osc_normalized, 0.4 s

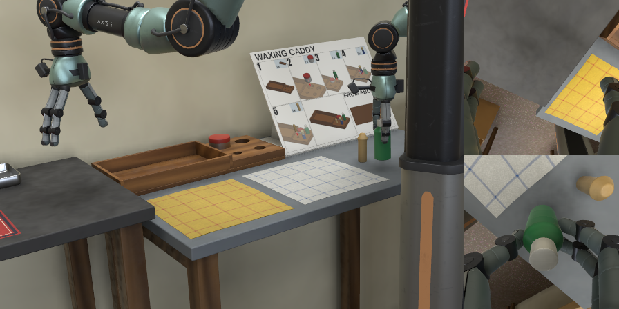R 105 -328 89, -1 0 -100, 43 -90 -1, 30, tips 0 -24 145, 12 25 147, -12 23 146. L 544 237 206, 0 0 -100, 0 -100 0, 126, tips 0 75 145, 12 -74 147, -12 -74 147. Base. Camera -374 1144 510, 50 -82 -29, -86 -51 -5

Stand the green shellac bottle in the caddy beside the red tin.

[0.424, 0.155, 0.213, -0.012, 0.008, 0.255, 0.76, 0.000, 0.044, -0.023, 0.000, -0.036, -0.016, 0.000, -0.036, -0.014, 0.000, 0.000, 0.000, 0.000, 0.000, 0.000, -1.00, 0.000, 0.000, 0.000, 0.000, 0.000, 0.000, 0.000, 0.000, 0.000, 0.000, 0.000, 0.000]
